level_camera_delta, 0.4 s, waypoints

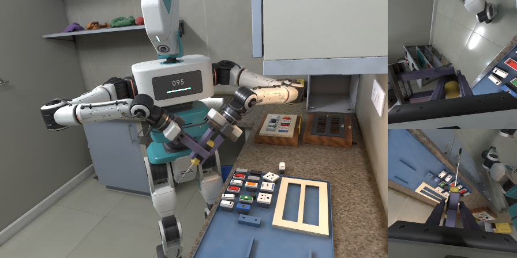R -18 444 840, 64 75 18, -28 1 96, 46. L -37 467 835, -69 70 -19, 67 71 19, 29. Base. Camera 666, -4 39 92, 99 11 0

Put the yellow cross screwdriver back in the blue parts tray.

R500500500500500500477 L500500500500500500471 B500500500
